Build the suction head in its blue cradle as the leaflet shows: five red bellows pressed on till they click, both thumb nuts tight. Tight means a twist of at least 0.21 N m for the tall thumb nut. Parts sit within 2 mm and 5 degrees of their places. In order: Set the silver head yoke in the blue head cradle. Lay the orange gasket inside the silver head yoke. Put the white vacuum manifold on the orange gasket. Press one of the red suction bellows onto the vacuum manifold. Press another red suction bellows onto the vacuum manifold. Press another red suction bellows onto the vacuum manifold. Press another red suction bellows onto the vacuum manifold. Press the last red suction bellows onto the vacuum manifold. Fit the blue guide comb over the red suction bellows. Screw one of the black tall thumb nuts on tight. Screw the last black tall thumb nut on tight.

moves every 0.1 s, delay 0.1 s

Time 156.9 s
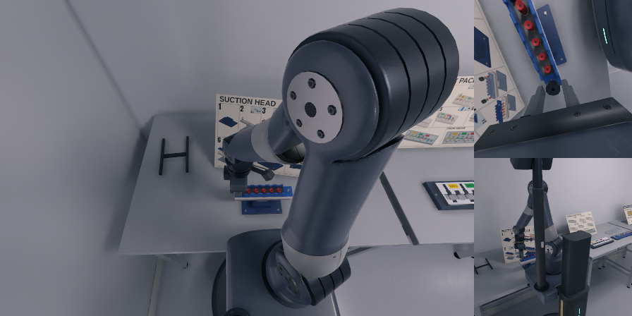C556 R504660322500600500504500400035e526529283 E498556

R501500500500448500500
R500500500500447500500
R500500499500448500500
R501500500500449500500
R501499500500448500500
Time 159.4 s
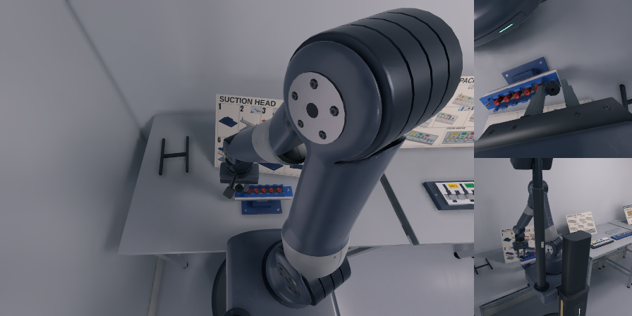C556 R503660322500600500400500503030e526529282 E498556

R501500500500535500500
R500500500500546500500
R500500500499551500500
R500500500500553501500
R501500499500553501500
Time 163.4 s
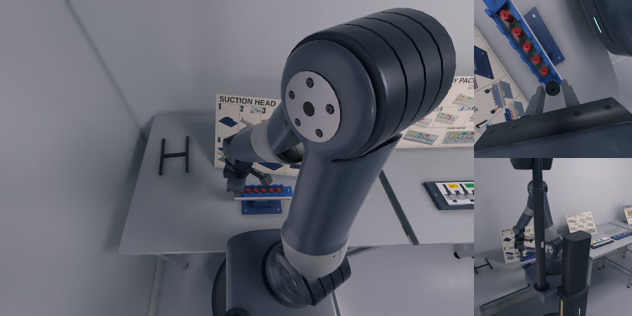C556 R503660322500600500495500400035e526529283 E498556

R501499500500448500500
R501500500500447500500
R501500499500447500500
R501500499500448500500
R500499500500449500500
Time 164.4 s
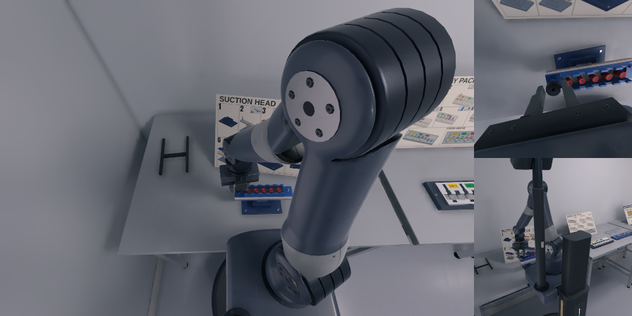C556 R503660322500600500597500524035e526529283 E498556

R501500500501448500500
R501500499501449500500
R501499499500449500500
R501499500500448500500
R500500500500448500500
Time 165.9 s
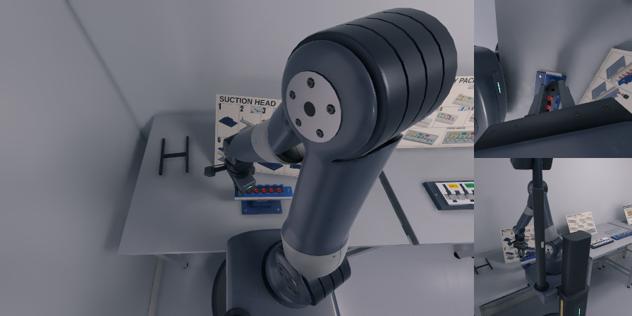C556 R504660322500600500471500596025e526529283 E498556

R500500499500552500500
R501499499500552501500
R501499500500552501500
R500500500500552501500
R500500500500552500500
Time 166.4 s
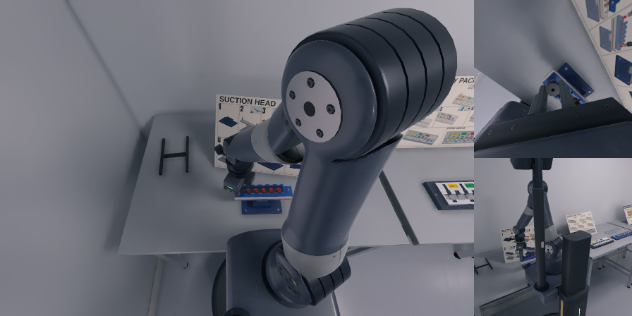C556 R504660322500600500555500584025e526529283 E498556

R500500500500552501500
R501500500500552501500
R500500500500551501500
R500500500500552501500
R500500500500552501500
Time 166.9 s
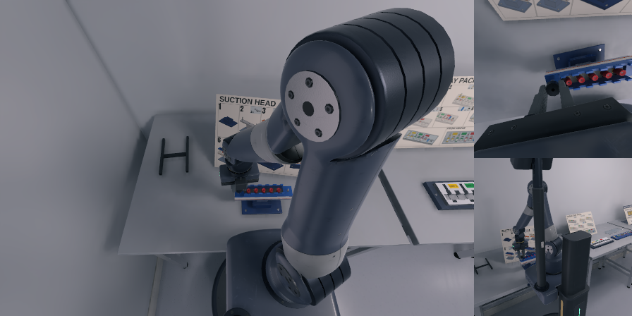C556 R504660322501600500600499501025e526529283 E498556

R500500500500552501500
R500500500500552501500
R500500500500550501500
R500500500500541501500
R500500499500530501500
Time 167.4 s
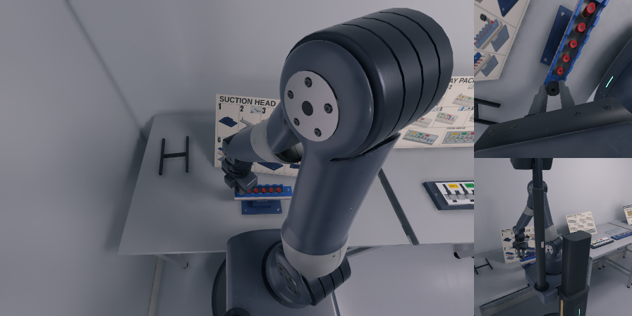C556 R504660322501600500560499420025e525529283 E498556

R500500499500516501500
hold
R500500499500501501500
hold
R500500499500502501500
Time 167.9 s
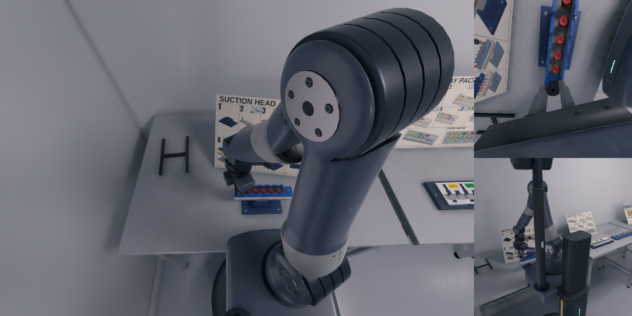C556 R504660322500600500542500409025e525529283 E498556

R500500499500507501500
R500500499500513501500
R500500500500517500500
R500500500500517500500
R500499499500511501500
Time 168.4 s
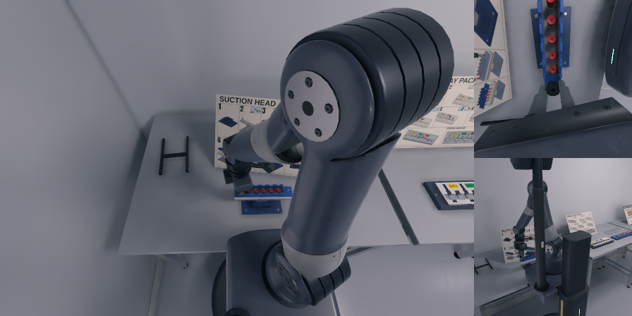C556 R504660322501600500521500402025e525529283 E498556

hold
hold
R500500499500499500500
R500500499500498500500
R501499500500498500500
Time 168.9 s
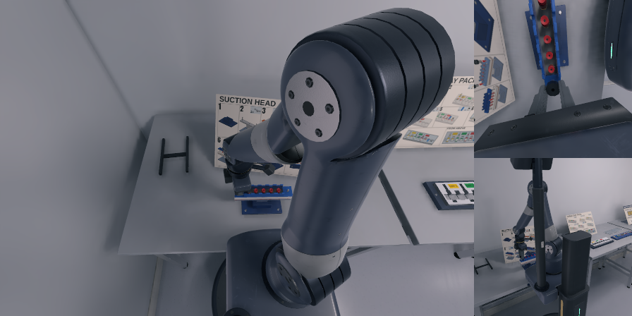C556 R503660322500600500519500402025e526529283 E498556

R501499500500499500510
hold
hold
hold
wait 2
R501494500
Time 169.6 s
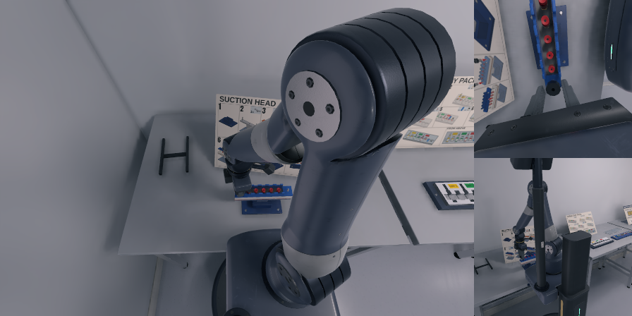C556 R504660322500600500520500402035e526529283 E498556

R502488500500499500507
R510485499500496500500
R520485500500491500500
R535489504500485500500
R547494509500480500500
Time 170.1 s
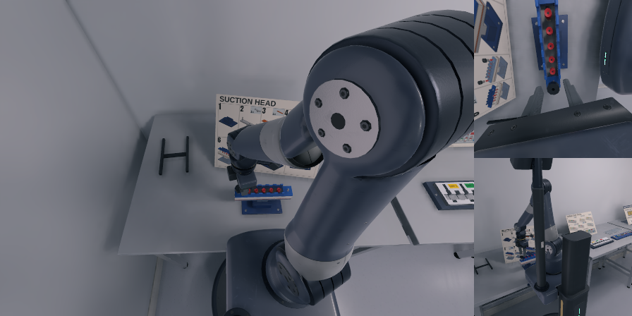C556 R509654322500600500530500404042e532527276 E498556

R553498513500476500500
R554500516501474499500
R554501519501471499500
R554502520500469499500
R553502521500468499500
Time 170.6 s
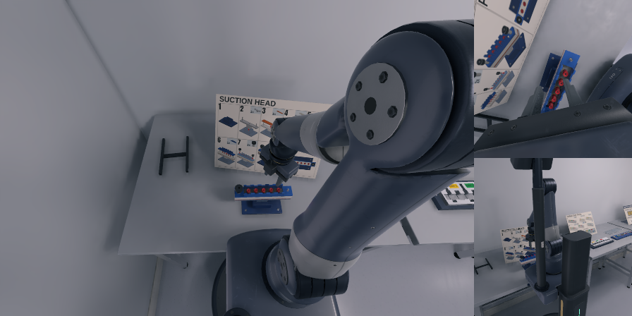C556 R535653329499600500566501425042e538527277 E498556

R553503522500467499500
R551503522500467498500
R552504524501465498500
R552504525501465499500
R552504525500464499500
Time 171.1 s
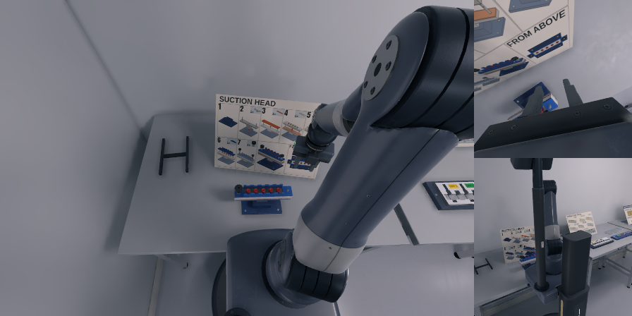C556 R562655340499600500597501477042e547530289 E498556

R550505525500465499500
R551505526500465499500
R551505526500466499500
R550505526501466499500
R549506526501467499500
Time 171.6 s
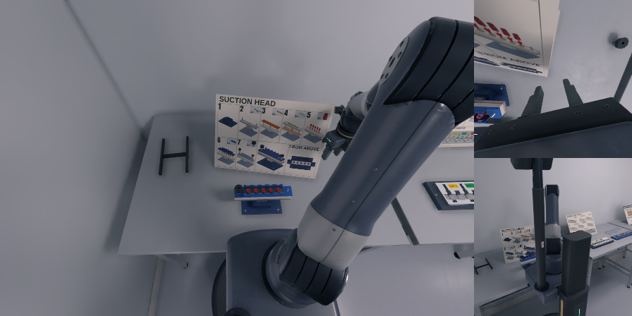C556 R590657354499600500591501541042e561538301 E498556

R549507526500468499500
R549508526500470499500
R548509526501472499500
R546512525501475499500
R542515523500478499500
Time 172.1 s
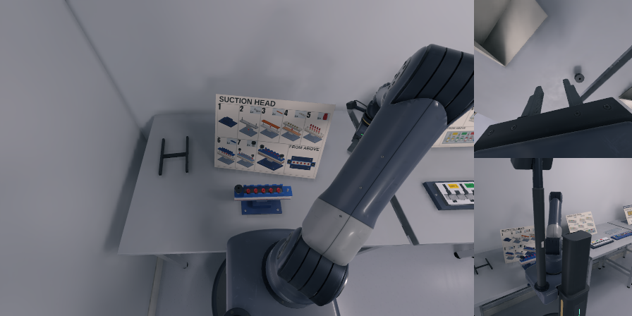C556 R619662369499600500549501587042e579556315 E498556

R532517517500483499500
R520518511501488500500
R509515505501493500500
R503511501501497499500
R500507500
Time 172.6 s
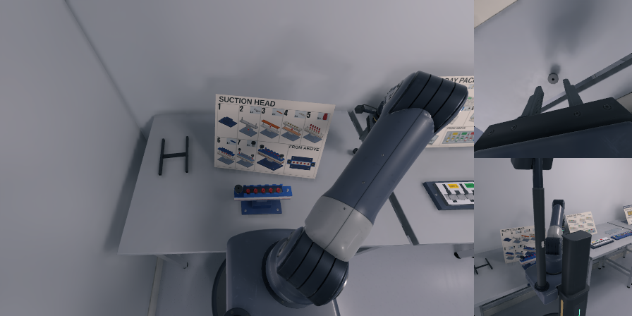C556 R632671376499600500527501596042e586567320 E498556

R499504499
R499502499500500500500
hold
hold
hold
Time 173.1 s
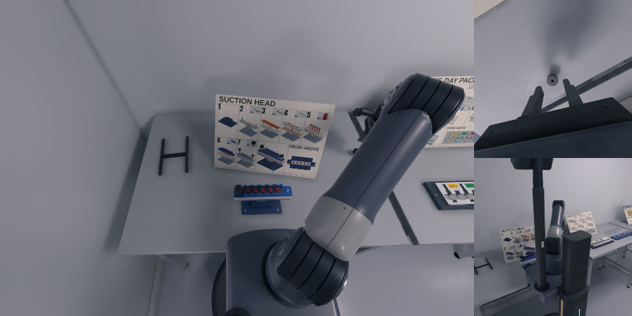C556 R632673376500600500526500597042e586568320 E498556

hold
hold
R499498499
hold
R499499499
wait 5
R500510498500501500500
R500521497500503500500
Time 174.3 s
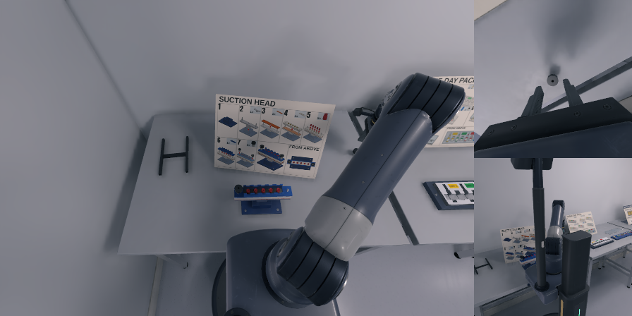C556 R632673376500600500526500597042e586568320 E498556

R500524498
R500519499500501500500
R500513499
R500507499
R500502500
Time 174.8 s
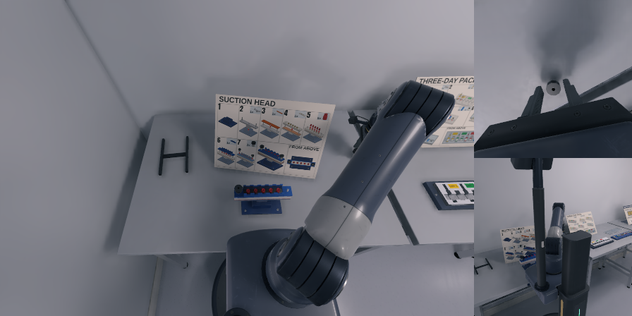C556 R632684375499600500529500596042e589574323 E498556

hold
hold
R499499499500500500460
R499499499500501500460
R500499499500500500460
R500499499
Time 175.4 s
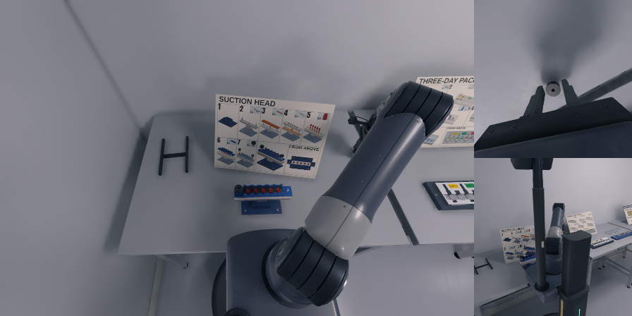C556 R632684375500600500529500596032e589574323 E498556

hold
hold
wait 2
R499494499
R499487499
R498479498500498499500
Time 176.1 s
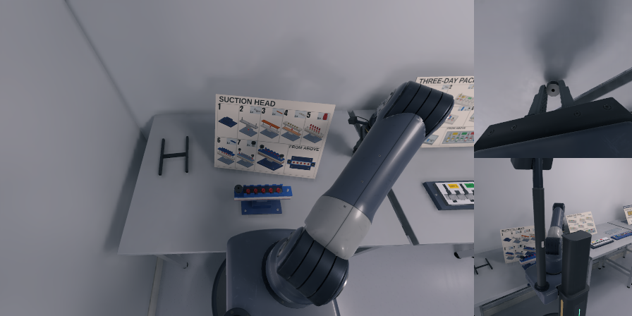C556 R632683375499600500529500596025e589573323 E498556

R496474496500495500500
R488467492500491500500
R478463485500487500500
R467467478500484500500
R460474474500482500500
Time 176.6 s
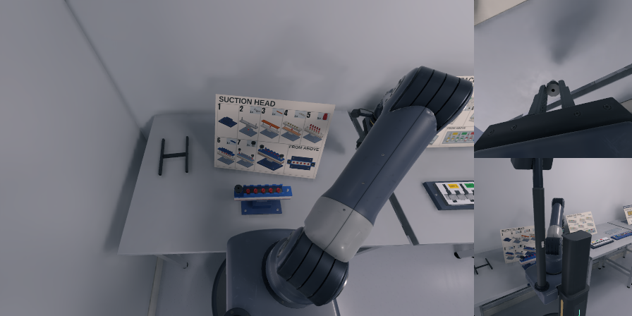C556 R625667371500600500513500599025e580557315 E498556

R457480472500481500500
R457484471500480501500
R455487471499479501500
R455488471499479500500
R456490471500479500500
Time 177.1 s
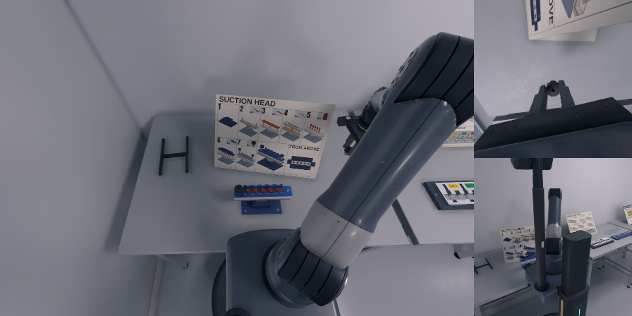C556 R602657356500600500476500597025e565540302 E498556

R456491471500478501500
R455492471500478501500
R455492470499478500500
R454493470499479500500
R455494471500480501500
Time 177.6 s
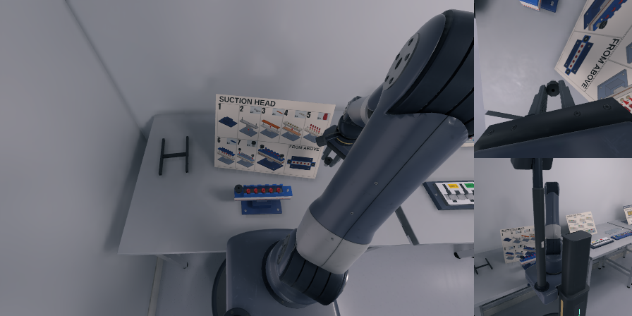C556 R577652341501600500439500579025e550530287 E498556

R455494471500481501500
R455495470500482500500
R457498472500484500500
R460501474500486501500
R469505480499489501500
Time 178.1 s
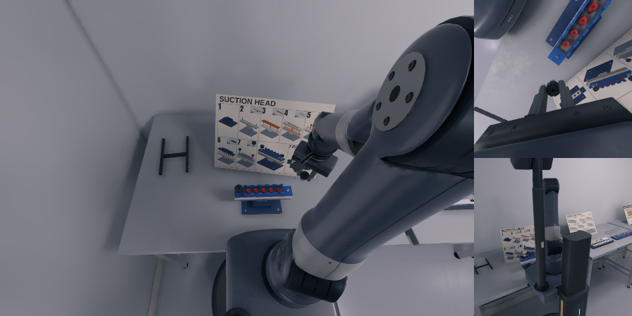C556 R555650327501600500417501556025e541526273 E498556

R479508486499493501500
R488509493500496501500
R496509498
R500507500
R501504500500500500500
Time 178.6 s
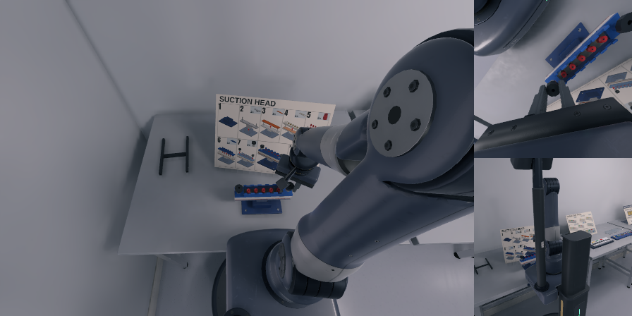C556 R544655320500600500411500545025e540526272 E498556

R500502500
hold
hold
hold
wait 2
R502500501
